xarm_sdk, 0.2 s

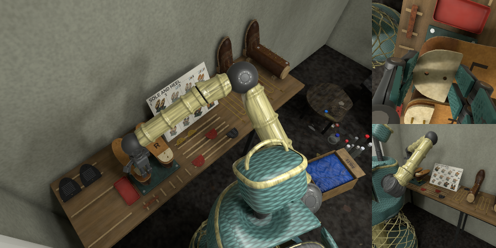R 446 335 220, -1 0 -100, 94 33 -1, 54. Base. Camera -57 279 1299, 51 -17 -84, -35 -94 -3
arm.set_servo_cartesian([445.6, 334.6, 219.6, -179.7, -0.1, 109.3])
arm.set_gripper_position(410)
base.move(0.0, 0.0, 0.0)

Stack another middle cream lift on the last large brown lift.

arm.set_servo_cartesian([442.5, 344.7, 203.5, -179.9, -0.5, 109.3])
arm.set_gripper_position(351)
base.move(0.1, 0.0, 0.0)
